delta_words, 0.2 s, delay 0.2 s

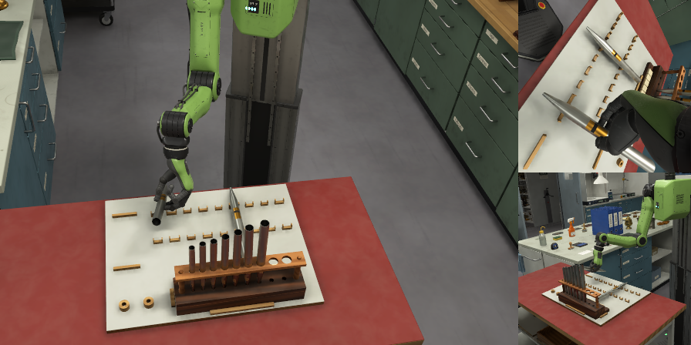R -187 1139 1083, -60 72 -36, 80 56 -22, 17, tips 15 30 124, 24 62 125, 7 62 126, -10 36 64. Base. Camera 2167, 4 68 73, 100 -6 0

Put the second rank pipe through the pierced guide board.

R left 2 up 1 away 1 tipnear 1 close 15t503526490i498489496m499486494r500500500 B500500500
